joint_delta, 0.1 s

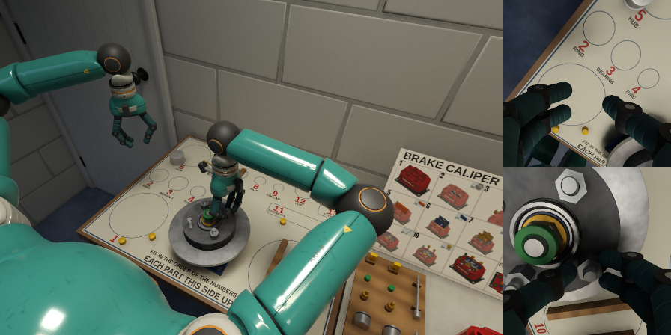R joints 121 55 -70 115 104 -94 96, 421 -64 133, 0 -1 -100, 99 -14 0, 19, tips 0 -18 145, 12 19 147, -12 18 146. L joints 125 83 -73 105 -69 101 1, 479 260 212, 0 0 -100, 62 -78 0, 27, tips 0 23 145, 12 -21 146, -12 -22 146. Torso joints 373. Base. Camera 19 -293 710, 68 28 -67, 42 -91 5

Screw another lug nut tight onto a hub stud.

R477495529500491478218501t500499500i500500500m500501500 L500500500500500500500499t500500500i500501500m500501500 B500500500
